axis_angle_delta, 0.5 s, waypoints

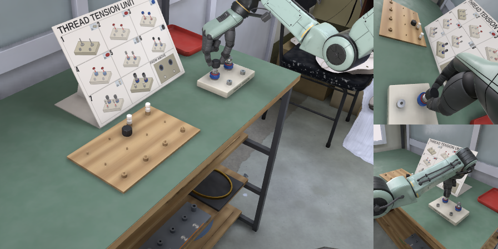R 673 2 93, 0 0 -100, 57 82 0, 11, tips 18 35 150, 22 77 151, 8 54 84, -13 51 75. Camera 4 1029 721, 48 -64 -59, -77 -63 6

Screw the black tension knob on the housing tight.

position: 0.0 0.0 0.1; gripper: 1.6; thumb: -0.9 -0.1 0.0; index: 1.0 0.2 0.0; middle: 0.0 0.0 0.0; ring: 0.0 0.0 0.0
